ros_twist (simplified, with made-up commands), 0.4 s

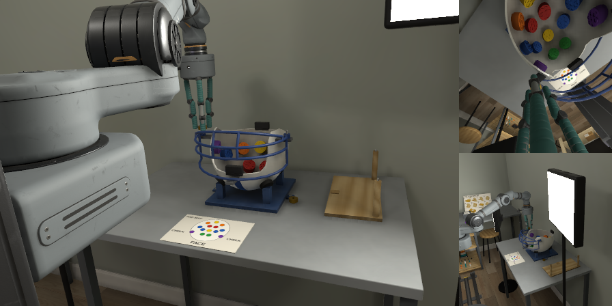R 692 120 231, 0 0 -100, 0 -100 0, 33. Base. Camera -197 -344 437, 88 38 -29, 38 -92 -7

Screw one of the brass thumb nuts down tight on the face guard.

twist: {linear: {x: 0.000, y: 0.001, z: 0.001}, angular: {x: 0.01, y: -0.01, z: 2.01}}
gripper: {position: 0.033}
cmd_vel: {linear: {x: 0.000, y: 0.000}, angular: {z: 0.000}}
